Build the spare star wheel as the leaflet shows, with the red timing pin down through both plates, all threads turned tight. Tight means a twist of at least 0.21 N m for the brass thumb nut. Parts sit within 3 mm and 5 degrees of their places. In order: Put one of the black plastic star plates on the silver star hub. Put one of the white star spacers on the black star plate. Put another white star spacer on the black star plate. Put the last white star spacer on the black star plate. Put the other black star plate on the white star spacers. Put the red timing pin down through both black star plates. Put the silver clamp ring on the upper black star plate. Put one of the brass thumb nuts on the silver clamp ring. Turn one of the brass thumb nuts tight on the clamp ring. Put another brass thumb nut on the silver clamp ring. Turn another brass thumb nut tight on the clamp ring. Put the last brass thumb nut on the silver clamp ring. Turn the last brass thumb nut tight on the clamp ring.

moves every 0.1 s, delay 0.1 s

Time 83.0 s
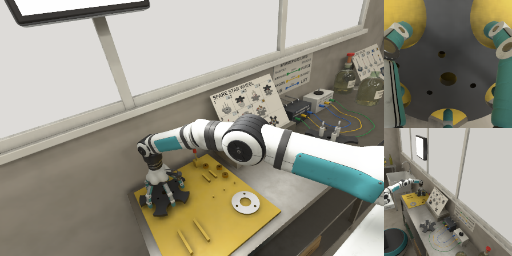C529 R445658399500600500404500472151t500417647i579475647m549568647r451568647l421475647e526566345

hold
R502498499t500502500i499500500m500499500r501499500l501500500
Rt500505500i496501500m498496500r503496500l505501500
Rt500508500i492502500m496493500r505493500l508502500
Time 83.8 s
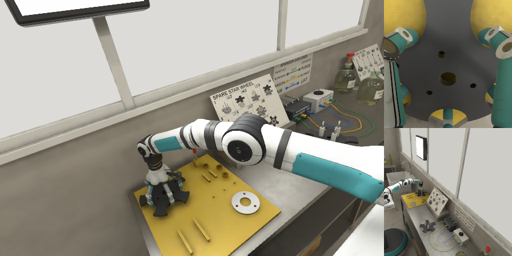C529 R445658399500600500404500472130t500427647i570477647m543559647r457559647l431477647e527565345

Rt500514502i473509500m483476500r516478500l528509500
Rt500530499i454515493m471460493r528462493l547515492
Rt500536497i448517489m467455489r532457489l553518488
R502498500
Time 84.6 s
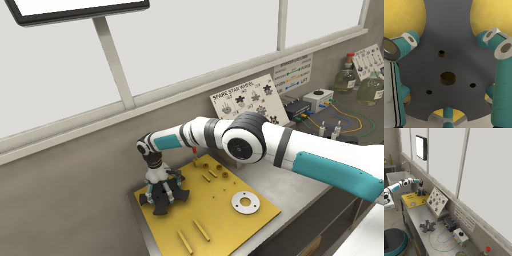C529 R445655399500600500404500472124t500429648i567478647m542556647r460556647l434477647e527564345

R501472499
R502481500
R502490500
hold
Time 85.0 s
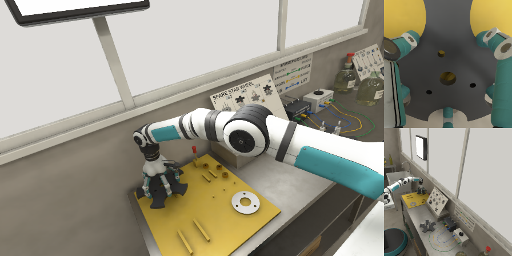C529 R445645399500600500404500472124t500429648i567478647m541556647r460556647l434477647e528558345

hold
R513495501501505502500
R526492503502511504500i448515489m469456489r529457489
R536488504502515505500
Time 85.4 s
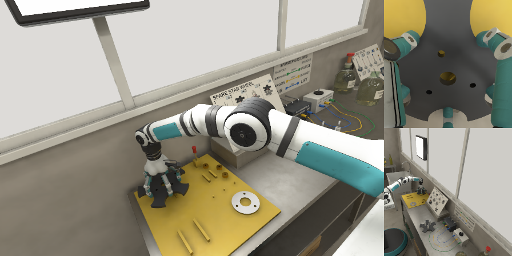C529 R448645400498600501403498477124t500429648i567478647m541556647r460556647l434477647e529555344

R541489504502517506500
R545488505503519506500
R550487505503521506500
R553487506503523507500
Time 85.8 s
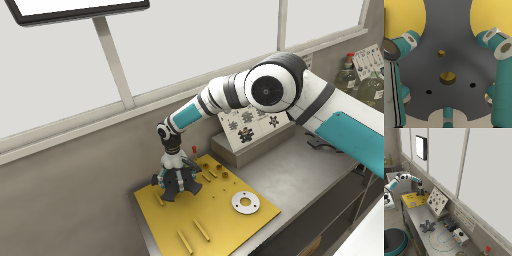C529 R465641402490599506401490503124t500429648i567478647m542556647r460555647l434477647e541532343

R555487508503524507500
R555488508502524506500i448514489
R554489509501524505500
R553489509501525505500
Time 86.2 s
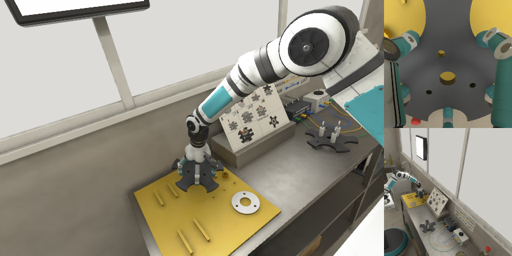C529 R491635407483597516412478542124t500429648i567478647m542556647r460555647l434477647e559513338

R553489510501525505500
R554489510500526505500
R554490511499526505500
R553491512499527505500
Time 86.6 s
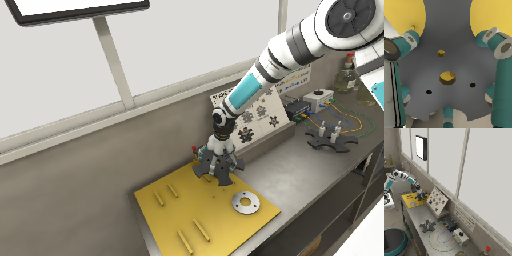C529 R511632411482596522433472569124t500429648i567478647m542556647r460555647l434477647e569507336

R553491512499527505500
R553490512499527505500
R553491512499527505500i447513489r528456489
R553492512499526505500
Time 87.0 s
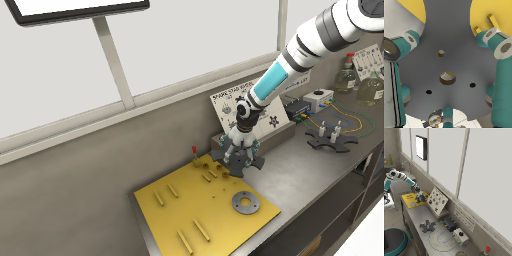C529 R534628417485595528469469590124t500429648i567478647m542556647r460555647l434477647e579502333

R553492513499526504500
R553492514498527504500
R552494514498527504500
R552494514498527504500
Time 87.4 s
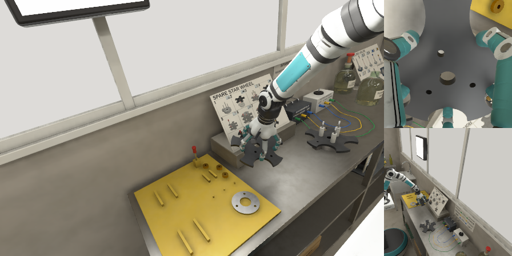C529 R557626423489595530509471595124t500428648i567478647m542556647r460555647l433477647e587500331

R552494514498527504500
R553495515498527505500
R553496515498528505500
R552496515497528504500
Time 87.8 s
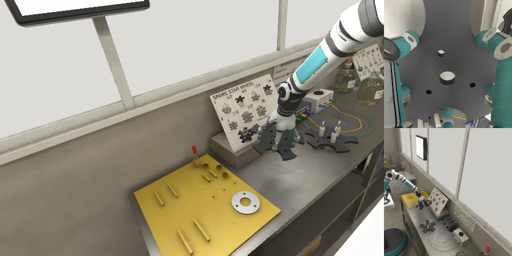C529 R579624430495595530548476584124t500428648i567478647m542556647r460555647l433477647e593499333

R551495515497528504500
R552496516497528504500
R552496516497527504500i447512489r527456489
R552497517497527504500
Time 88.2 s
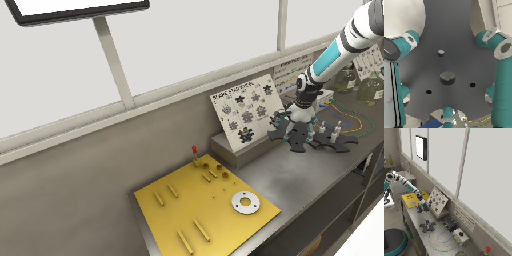C529 R602623437500597526580484557124t500428648i567478647m542556647r460555647l433477647e599502337

R551497517496527503500
R551498518495526503500
R550498519495525504500
R550498519494525504500
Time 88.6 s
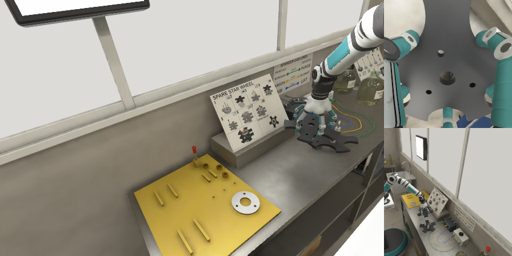C529 R624623445503598518597493522124t500428648i567478647m542556647r460555647l433477647e607507346

R551499519493525503500
R550500520493525503500
R548501520494524503500
R541503517495520503500
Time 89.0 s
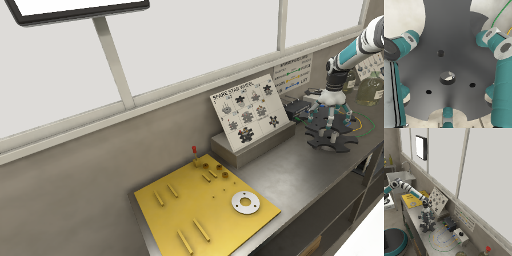C529 R646624453502600506599499484124t500428648i567478647m542556647r460555647l433477647e617519358

R529509511496514502500
R517512506498508501500
R507510502500504500500
R501505500i447511488m470457489r526456489l553520487
